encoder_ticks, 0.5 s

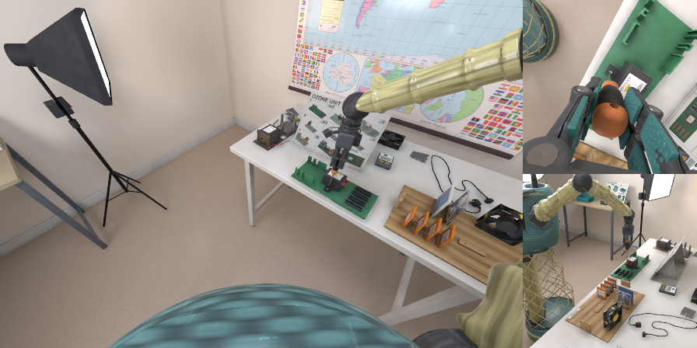R joints 139 39 20 108 -59 -53 -25, 703 -346 203, -1 -2 -100, 87 -49 0, 31. Torso joints 801. Camera 131 -5 731, 70 -4 -72, -5 -100 0
3627,2489,2276,3279,1375,1444,1764,31,801

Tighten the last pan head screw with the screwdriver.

3615,2517,2308,3282,1337,1419,1547,22,800
